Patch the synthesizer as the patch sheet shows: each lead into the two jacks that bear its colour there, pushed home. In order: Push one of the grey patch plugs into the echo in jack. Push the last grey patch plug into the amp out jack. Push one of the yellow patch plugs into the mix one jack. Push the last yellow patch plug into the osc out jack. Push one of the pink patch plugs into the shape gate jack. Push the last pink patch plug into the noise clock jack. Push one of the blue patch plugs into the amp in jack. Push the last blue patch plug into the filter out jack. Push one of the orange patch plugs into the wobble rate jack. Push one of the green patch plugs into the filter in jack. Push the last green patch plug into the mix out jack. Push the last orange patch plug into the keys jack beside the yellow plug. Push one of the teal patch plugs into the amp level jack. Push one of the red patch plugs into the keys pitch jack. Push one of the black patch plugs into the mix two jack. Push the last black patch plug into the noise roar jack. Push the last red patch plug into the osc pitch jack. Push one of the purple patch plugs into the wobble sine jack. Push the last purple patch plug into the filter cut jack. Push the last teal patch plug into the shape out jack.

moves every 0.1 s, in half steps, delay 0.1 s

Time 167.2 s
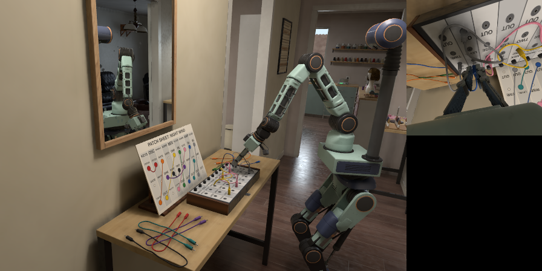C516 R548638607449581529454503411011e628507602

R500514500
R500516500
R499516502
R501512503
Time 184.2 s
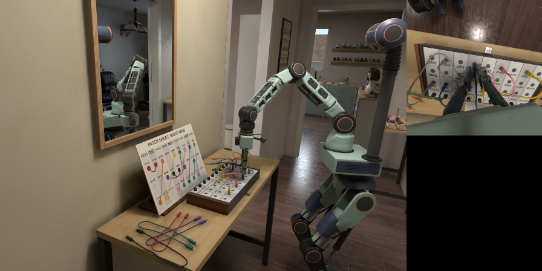C516 R554637578501600500494500400007e615519620

hold
hold
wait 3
R499508502
R499514502
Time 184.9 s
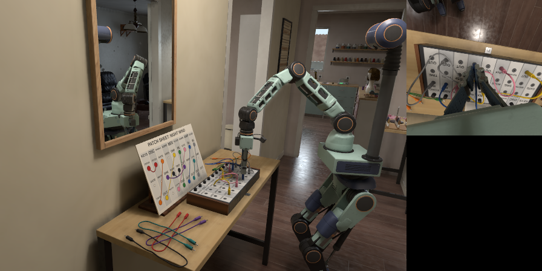C516 R554637578501600500494500400005e615519620

R499522502
R499526502
R499532502
R499536502
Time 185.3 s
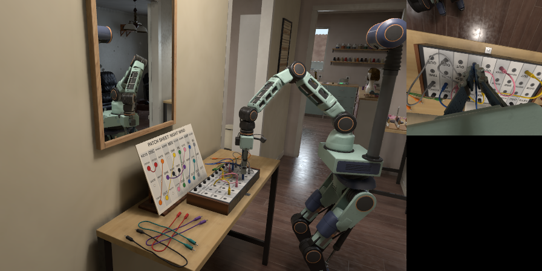C516 R554637578500600499494499400005e615519620

hold
hold
hold
R500520504
R500506504
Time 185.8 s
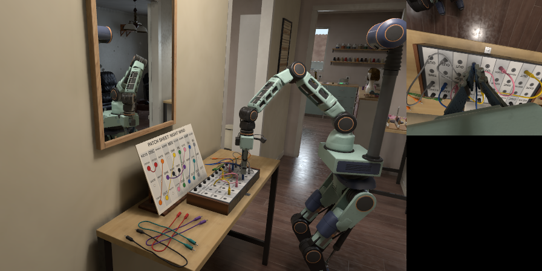C516 R554637577499600499494499400005e615519620

R503502503
R507500503
hold
R504502501
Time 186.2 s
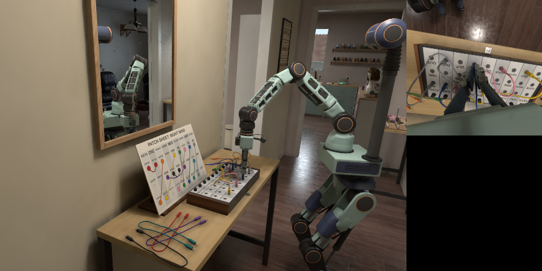C516 R555637578500600499494499400006e616519620

R502508501
R500514500
R499520502
R499526502
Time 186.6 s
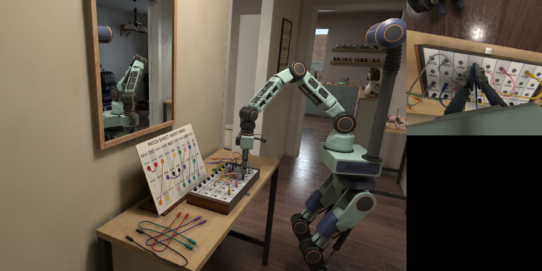C516 R555637578500600499494499400005e615519620

R500530500
R501528503
R501528503
hold
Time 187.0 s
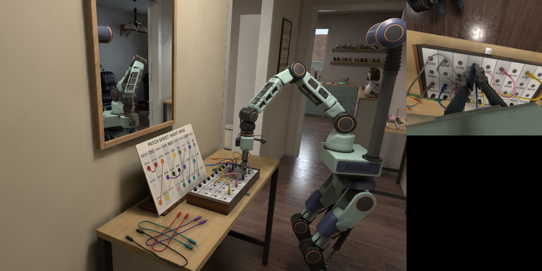C516 R555638578500600499494499400005e615519619

hold
R499512502
R499500502501500498513
R499498502
